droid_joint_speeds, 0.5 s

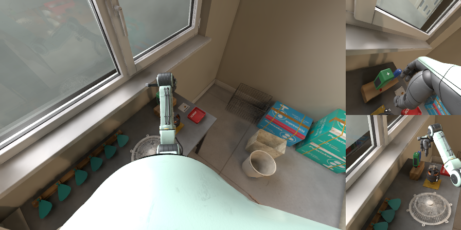R joints 5 27 94 -8 -85 11, 729 -60 247, 0 0 -100, 95 -30 0, 58, tips 20 17 149, 30 94 150, 8 95 150, -13 49 80. Torso joints 766. Base. Head -8 56. Camera 101 -9 935, 56 -7 -83, -13 -99 0

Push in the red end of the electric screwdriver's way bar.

[-0.11, 0.06, -0.06, -0.19, -0.06, 0.28, 0.52, 0.000, 0.002, 0.000, 0.002, 0.001, 0.000, 0.000, 0.000, 0.000, 0.000, 0.000, 0.001, 0.000, 0.000, 0.000, 0.000, 0.00, 0.00]
